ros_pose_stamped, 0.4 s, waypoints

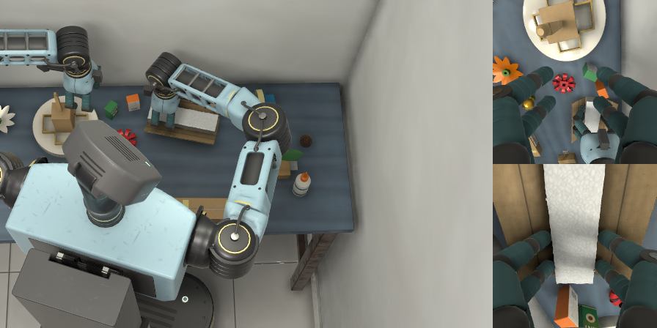R 458 33 806, 0 0 -100, -99 -12 0, 47, tips 19 -32 131, 19 32 131, -19 32 131, -19 -31 131. L 381 201 951, 0 0 -100, 99 13 0, 43, tips 19 30 131, 19 -30 131, -19 -30 131, -19 29 131. Base. Camera -336 -277 2667, 36 4 -93, 29 -96 7
right_pose: {position: {x: 0.4581, y: 0.0326, z: 0.8060}, orientation: {x: 0.747, y: -0.665, z: -0.002, w: 0.001}}
right_gripper: {position: 0.0474}
right_thumb: {thumb_x: 0.0187, thumb_y: -0.0318, thumb_z: 0.1309}
right_index: {index_x: 0.0186, index_y: 0.0318, index_z: 0.1309}
right_middle: {middle_x: -0.0186, middle_y: 0.0316, middle_z: 0.1306}
right_ring: {ring_x: -0.0186, ring_y: -0.0315, ring_z: 0.1307}
left_pose: {position: {x: 0.3809, y: 0.2009, z: 0.9511}, orientation: {x: -0.660, y: -0.751, z: 0.001, w: 0.001}}
left_gripper: {position: 0.0431}
left_thumb: {thumb_x: 0.0186, thumb_y: 0.0297, thumb_z: 0.1313}
left_index: {index_x: 0.0186, index_y: -0.0297, index_z: 0.1310}
left_middle: {middle_x: -0.0186, middle_y: -0.0300, middle_z: 0.1313}
left_ring: {ring_x: -0.0186, ring_y: 0.0294, ring_z: 0.1309}
base: {forward: 0.0000, left: 0.0000, turn_left: 0.000}

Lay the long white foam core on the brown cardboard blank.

right_pose: {position: {x: 0.4576, y: 0.0313, z: 0.8208}, orientation: {x: 0.747, y: -0.665, z: -0.002, w: 0.001}}
right_gripper: {position: 0.0538}
right_thumb: {thumb_x: 0.0187, thumb_y: -0.0358, thumb_z: 0.1309}
right_index: {index_x: 0.0186, index_y: 0.0348, index_z: 0.1309}
right_middle: {middle_x: -0.0186, middle_y: 0.0355, middle_z: 0.1306}
right_ring: {ring_x: -0.0186, ring_y: -0.0355, ring_z: 0.1307}
left_pose: {position: {x: 0.3810, y: 0.2007, z: 0.9511}, orientation: {x: -0.660, y: -0.751, z: 0.001, w: 0.001}}
left_gripper: {position: 0.0439}
left_thumb: {thumb_x: 0.0186, thumb_y: 0.0299, thumb_z: 0.1313}
left_index: {index_x: 0.0186, index_y: -0.0300, index_z: 0.1311}
left_middle: {middle_x: -0.0186, middle_y: -0.0299, middle_z: 0.1313}
left_ring: {ring_x: -0.0186, ring_y: 0.0297, ring_z: 0.1310}
base: {forward: 0.0001, left: 0.0000, turn_left: 0.000}
